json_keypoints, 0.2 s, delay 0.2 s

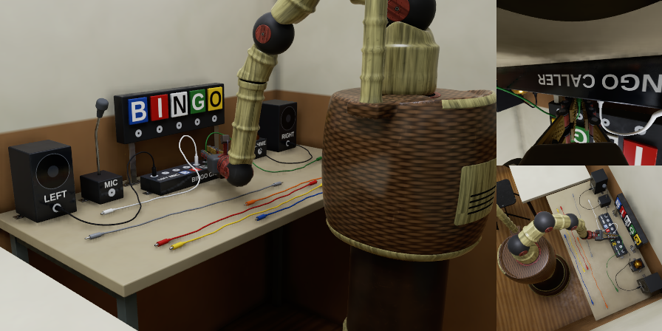R 741 52 859, 96 -28 -2, 28 96 -1, 10. Base. Camera -697 1089 1308, 73 -62 -27, -65 -76 0
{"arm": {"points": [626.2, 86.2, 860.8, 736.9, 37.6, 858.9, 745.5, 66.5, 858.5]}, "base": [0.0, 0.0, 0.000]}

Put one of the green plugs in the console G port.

{"arm": {"points": [624.7, 93.4, 850.7, 734.0, 43.2, 845.2, 740.9, 62.2, 845.0]}}
